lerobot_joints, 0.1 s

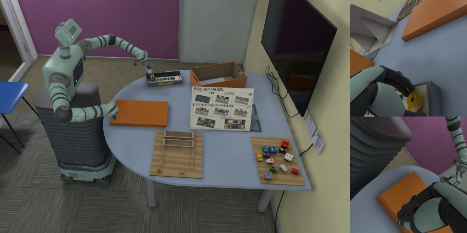R joints 74 85 -81 119 138 -56 -54, 379 -219 132, 0 0 -100, -17 99 0, 0, tips 13 35 104, 20 41 105, 5 41 105. L joints 43 75 -48 89 108 -48 -14, 530 357 60, -1 1 -100, -76 65 2, 37, tips 13 -14 104, 20 -64 105, 5 -65 106. Torso joints 218. Base. Camera 874 -1530 1419, -5 73 -68, 100 8 2
{"right_j1.pos": 73.9, "right_j2.pos": 85.3, "right_j3.pos": -81.4, "right_j4.pos": 119.2, "right_j5.pos": 137.9, "right_j6.pos": -56.2, "right_j7.pos": -54.0, "right_grip.pos": 0, "right_thumb_x.pos": 12.6, "right_thumb_y.pos": 34.9, "right_thumb_z.pos": 103.9, "right_index_x.pos": 19.7, "right_index_y.pos": 41.4, "right_index_z.pos": 105.1, "right_middle_x.pos": 5.0, "right_middle_y.pos": 41.3, "right_middle_z.pos": 104.7, "left_j1.pos": 43.3, "left_j2.pos": 74.6, "left_j3.pos": -48.5, "left_j4.pos": 89.1, "left_j5.pos": 107.6, "left_j6.pos": -47.7, "left_j7.pos": -14.3, "left_grip.pos": 46, "left_thumb_x.pos": 13.1, "left_thumb_y.pos": -14.3, "left_thumb_z.pos": 104.4, "left_index_x.pos": 20.2, "left_index_y.pos": -64.1, "left_index_z.pos": 104.8, "left_middle_x.pos": 5.2, "left_middle_y.pos": -64.6, "left_middle_z.pos": 105.6, "t1.pos": 218.1, "forward.pos": 0.0, "left.pos": 0.0, "turn_left.pos": 0.0}

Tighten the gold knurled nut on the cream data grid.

{"right_j1.pos": 74.0, "right_j2.pos": 85.3, "right_j3.pos": -81.4, "right_j4.pos": 119.3, "right_j5.pos": 137.9, "right_j6.pos": -56.3, "right_j7.pos": -53.9, "right_grip.pos": 0, "right_thumb_x.pos": 12.8, "right_thumb_y.pos": 38.0, "right_thumb_z.pos": 102.8, "right_index_x.pos": 19.1, "right_index_y.pos": 39.3, "right_index_z.pos": 104.3, "right_middle_x.pos": 5.6, "right_middle_y.pos": 39.9, "right_middle_z.pos": 103.9, "left_j1.pos": 42.3, "left_j2.pos": 77.1, "left_j3.pos": -50.5, "left_j4.pos": 98.9, "left_j5.pos": 76.7, "left_j6.pos": -43.9, "left_j7.pos": 31.9, "left_grip.pos": 47, "left_thumb_x.pos": 13.2, "left_thumb_y.pos": -14.1, "left_thumb_z.pos": 104.4, "left_index_x.pos": 20.2, "left_index_y.pos": -64.2, "left_index_z.pos": 104.8, "left_middle_x.pos": 5.2, "left_middle_y.pos": -64.6, "left_middle_z.pos": 105.6, "t1.pos": 217.5, "forward.pos": 0.0, "left.pos": 0.0, "turn_left.pos": 0.0}
